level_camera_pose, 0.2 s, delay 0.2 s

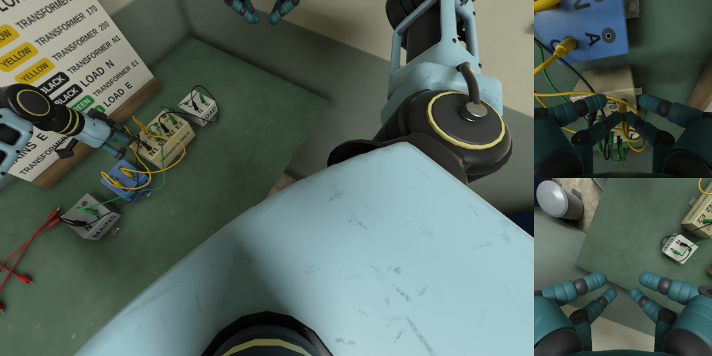R -9 268 469, 0 100 0, -100 0 5, 33, tips 19 -24 109, 19 24 109, -19 17 131, -19 -17 131. L -402 492 318, 19 94 27, -74 -4 68, 32, tips 19 24 109, 19 -24 109, -19 -8 127, -19 9 128. Base. Head -40 68. Camera 593, 0 92 38, 100 0 0
R498567367500600500400500505033t500500500i500500500m500500500r500500500 L399623329519594527426496568032t500500500i500500500m500500500r500500500 B500500500 E500500

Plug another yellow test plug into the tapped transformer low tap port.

R497567368500600500400500505033 L399624329518595525426496568032m500508498r498491497
